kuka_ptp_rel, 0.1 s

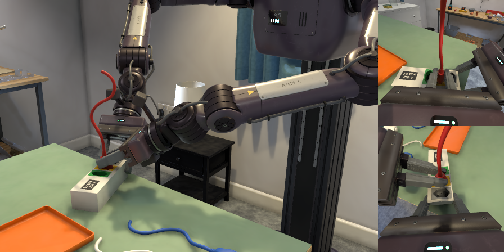R joints 89 37 -123 86 -14 -10 102, 640 -106 25, 55 39 -74, 57 -82 0, 56. L joints 56 18 -75 64 -20 -1 56, 675 -84 60, 51 -72 -47, -81 -58 -1, 17. Torso joints 734. Camera 1066 594 405, -65 -69 -33, -73 69 1

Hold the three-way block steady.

R: PTP_REL {A1 0.04, A2 0.11, A3 -0.01, A4 0.23, A5 0.05, A6 -0.14, A7 -0.04}
R: GRIP(45.8)
L: PTP_REL {A1 0.01, A2 0.03, A3 0.04, A4 0.35, A5 -0.01, A6 -0.33, A7 0.08}
L: GRIP(0.1)
